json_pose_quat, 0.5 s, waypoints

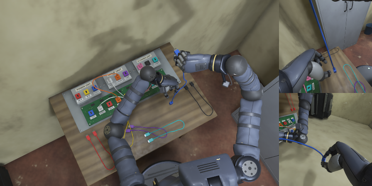R 536 -61 568, 88 23 -43, -25 97 0, 4, tips 15 34 124, 16 60 125, 6 45 63, -10 43 56, -22 42 50. L 501 -70 211, -37 -5 -93, -18 98 2, 16, tips 15 -25 125, 15 -68 126, 6 -44 74, -10 -40 66, -22 -39 60. Base. Camera 102 250 1489, 33 -12 -94, -28 -96 3
{"right": {"position": [0.536, -0.061, 0.568], "rotation": [0.532, -0.108, 0.837, 0.067], "gripper": 0.004, "thumb": [0.015, 0.034, 0.124], "index": [0.016, 0.060, 0.125], "middle": [0.006, 0.045, 0.063], "ring": [-0.010, 0.043, 0.056], "little": [-0.022, 0.042, 0.050]}, "left": {"position": [0.501, -0.070, 0.211], "rotation": [0.192, 0.092, -0.977, 0.008], "gripper": 0.016, "thumb": [0.015, -0.025, 0.125], "index": [0.015, -0.068, 0.126], "middle": [0.006, -0.044, 0.074], "ring": [-0.010, -0.040, 0.066], "little": [-0.022, -0.039, 0.060]}, "base": [0.000, 0.000, 0.000]}

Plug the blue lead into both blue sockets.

{"right": {"gripper": 0.000, "thumb": [0.017, 0.049, 0.119], "index": [0.018, 0.045, 0.119], "middle": [0.006, 0.045, 0.062]}, "left": {"position": [0.487, -0.070, 0.196], "rotation": [0.191, 0.065, -0.979, -0.003], "little": [-0.022, -0.039, 0.059]}}
